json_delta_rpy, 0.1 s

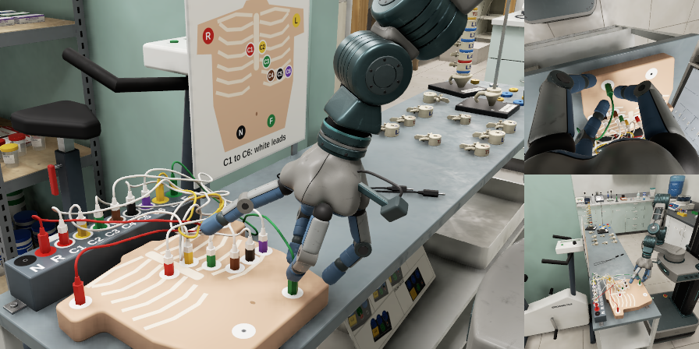R 387 148 83, 23 19 -96, 78 56 30, 147, tips 0 -47 158, 18 0 157, 0 119 142, -18 0 157. Base. Camera 35 651 459, 58 -72 -39, -78 -63 0

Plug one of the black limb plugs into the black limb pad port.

{"arm": {"position": {"x": 0.4, "y": -3.5, "z": 18.7}, "grip": 0.91}}
